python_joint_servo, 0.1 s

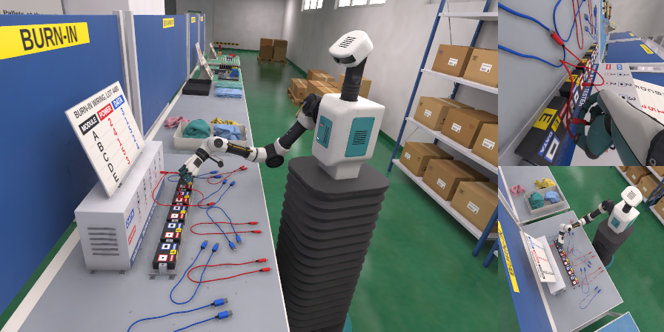R joints 17 23 94 52 -61 -92, 587 -301 915, 70 -18 -69, 25 97 1, 0, tips 16 35 107, 21 55 110, 7 46 62, -10 44 55, -22 42 50. Torso joints 402. Base. Camera 712 934 1619, -31 -84 -44, -95 31 8
arm.servo_j([0.299, 0.402, 1.642, 0.912, -1.061, -1.608])
arm.gripper.move(0.000)
arm.move_thumb(0.016, 0.035, 0.107)
arm.move_index(0.021, 0.055, 0.110)
arm.move_middle(0.007, 0.046, 0.062)
arm.move_ring(-0.010, 0.044, 0.055)
arm.move_little(-0.022, 0.042, 0.050)
torso.move(0.402)
base.move(0.000, 0.000, 0.000)

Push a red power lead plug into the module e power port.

arm.servo_j([0.242, 0.412, 1.668, 0.964, -0.935, -1.676])
arm.move_thumb(0.018, 0.045, 0.102)
arm.move_index(0.021, 0.045, 0.103)
